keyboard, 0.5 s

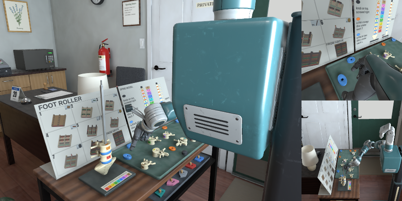R -81 433 861, -45 89 1, 3 0 100, 38, tips 15 10 125, 15 83 125, 7 44 74, -10 40 66, -21 39 60. Base. Camera 522, 0 27 96, 100 1 0

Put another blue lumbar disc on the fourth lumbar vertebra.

> d2 f9 w1 e5
